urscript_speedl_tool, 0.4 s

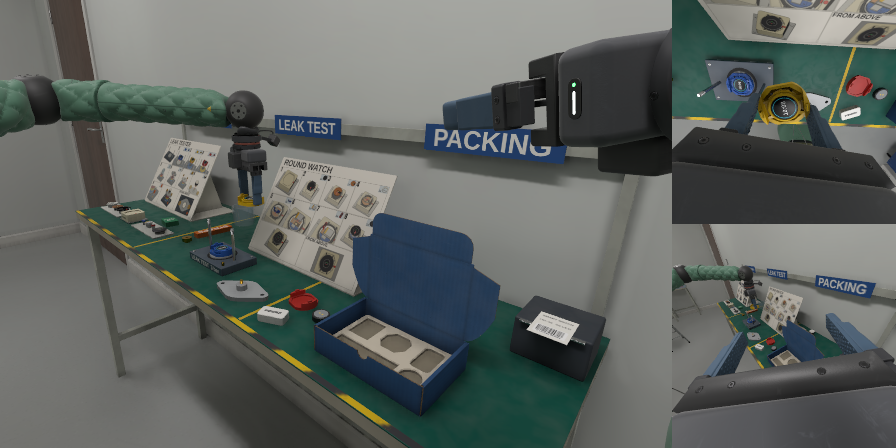R 148 2 308, -19 10 98, 97 -15 21, 110. L -211 236 930, 1 100 1, 60 0 -80, 65. Base. Camera 438, 0 31 95, 100 -1 0

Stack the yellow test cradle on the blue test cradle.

speedl(in_tool([0.002, -0.002, 0.001, 0.00, 0.00, 0.00]), a=5) # right
rq_move(0) # right
speedl(in_tool([-0.098, -0.206, 0.062, 0.00, 0.01, 0.31]), a=5) # left
rq_move(130) # left
set_base([0.000, 0.000, 0.000])
